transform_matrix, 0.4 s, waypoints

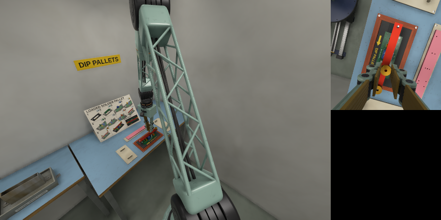R 625 -317 113, 0 -1 -100, 99 17 0, 24. Base. Camera 38 143 804, 55 -62 -56, -75 -66 0
matrix: -0.171 0.985 0.004 0.625 0.985 0.171 -0.013 -0.317 -0.014 0.002 -1.000 0.113; gripper: 0.024
base: 0.000 0.000 0.000

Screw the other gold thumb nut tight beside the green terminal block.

matrix: -0.675 0.738 0.001 0.622 0.738 0.675 0.000 -0.237 -0.001 0.001 -1.000 0.105; gripper: 0.019
